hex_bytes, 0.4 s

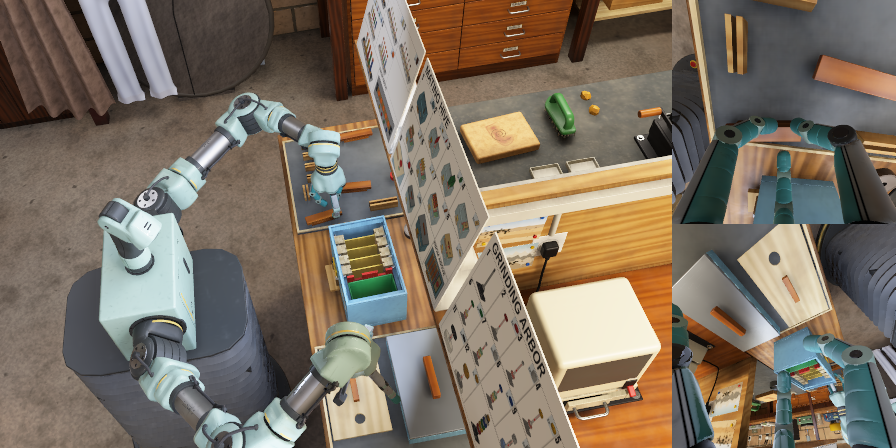R -31 1297 619, 8 93 36, -63 -23 74, 101, tips 0 -109 130, 29 16 146, -29 17 147. L -111 1479 1181, 0 100 0, 66 0 75, 33, tips 0 17 146, 15 -9 146, -34 -20 147. Base. Camera 1527, -5 80 60, 100 7 0

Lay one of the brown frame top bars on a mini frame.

80080080080080080048C8008008008008008008008008007E2807869800800800C4C800800800800800800800800800800800800
